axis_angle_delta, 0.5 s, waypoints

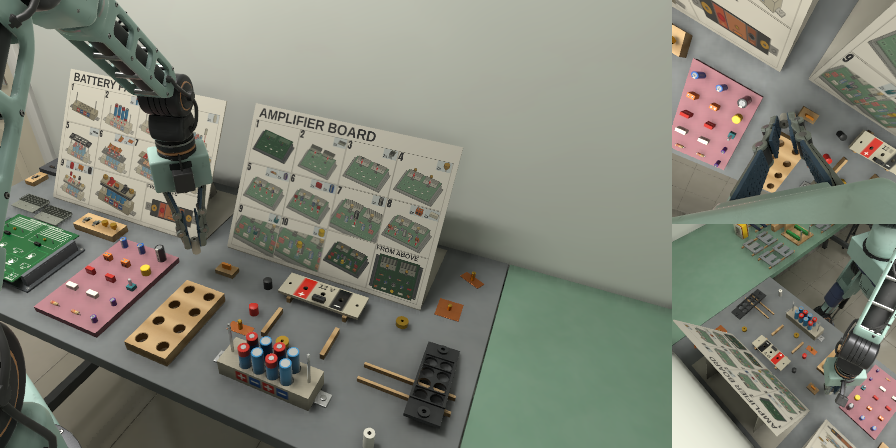R 443 361 86, 1 1 -100, 91 -42 0, 15. Base. Camera 81 -350 675, 58 55 -59, 70 -72 2

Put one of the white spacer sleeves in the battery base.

position: -3.3 -8.6 6.3; rotation: -0.02 0.05 1.00 5.0; gripper: 0.8
